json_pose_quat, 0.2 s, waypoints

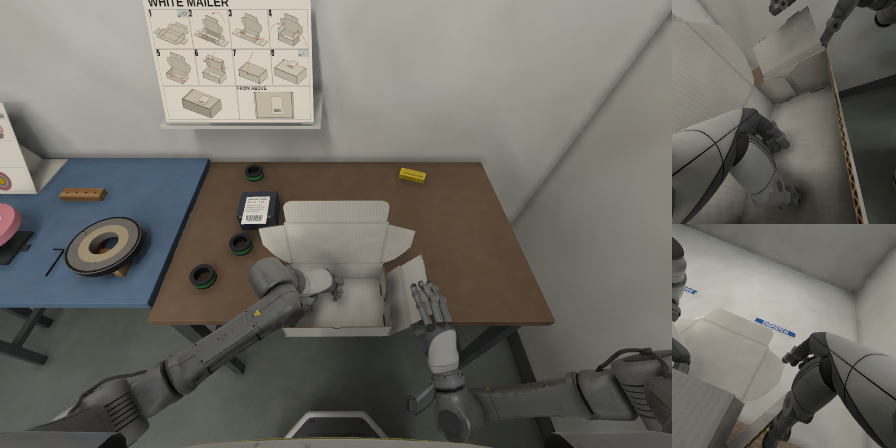R 407 -186 114, 93 27 -27, 29 -5 96, 104, tips 9 -12 132, 24 107 136, 7 112 136, -11 113 132. L 461 34 18, 1 -1 -100, -50 86 -1, 59, tips 12 -11 134, 25 -85 135, 6 -89 135, -11 -89 131. Base. Head 0 52. Camera 125 -2 780, 62 0 -78, 0 -100 0
{"right": {"position": [0.407, -0.186, 0.114], "rotation": [0.333, 0.518, 0.605, 0.505], "gripper": 0.104, "thumb": [0.009, -0.012, 0.132], "index": [0.024, 0.107, 0.136], "middle": [0.007, 0.112, 0.136], "ring": [-0.011, 0.113, 0.132]}, "left": {"position": [0.461, 0.034, 0.018], "rotation": [0.002, -0.260, 0.966, -0.006], "gripper": 0.059, "thumb": [0.012, -0.011, 0.134], "index": [0.025, -0.085, 0.135], "middle": [0.006, -0.089, 0.135], "ring": [-0.011, -0.089, 0.131]}, "base": [0.000, 0.000, 0.000], "head": [0.000, 0.899]}

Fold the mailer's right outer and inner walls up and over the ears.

{"right": {"position": [0.410, -0.171, 0.130], "rotation": [0.320, 0.545, 0.574, 0.521], "gripper": 0.101, "thumb": [0.009, -0.008, 0.134], "index": [0.025, 0.112, 0.135]}, "left": {"position": [0.459, 0.036, 0.004], "rotation": [0.000, -0.260, 0.966, -0.013], "gripper": 0.058, "thumb": [0.012, -0.014, 0.134], "index": [0.025, -0.088, 0.136], "middle": [0.006, -0.089, 0.136]}, "head": [-0.001, 0.899]}
